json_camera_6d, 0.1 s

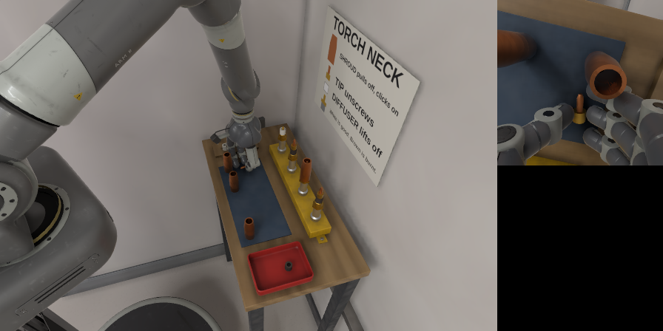R -6 -11 1005, 5 70 71, -43 -63 65, 13, tips 0 -19 176, 30 15 178, 0 17 179, -30 15 178. Base. Camera 1611, -3 -69 -73
{"arm": {"position": [-0.006, -0.011, 1.005], "rotation": [-0.902, 0.335, -0.273, -0.430, -0.627, 0.650], "gripper": 0.013, "thumb": [0.000, -0.019, 0.176], "index": [0.030, 0.015, 0.178], "middle": [0.000, 0.017, 0.179], "ring": [-0.030, 0.015, 0.178]}, "base": [0.000, 0.000, 0.000]}

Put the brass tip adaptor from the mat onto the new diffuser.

{"arm": {"position": [-0.005, -0.008, 1.005], "rotation": [-0.898, 0.341, -0.278, -0.437, -0.617, 0.654], "gripper": 0.000, "thumb": [0.000, -0.017, 0.175], "index": [0.030, 0.015, 0.177], "middle": [0.000, 0.015, 0.178], "ring": [-0.030, 0.015, 0.177]}, "base": [0.000, 0.000, 0.000]}
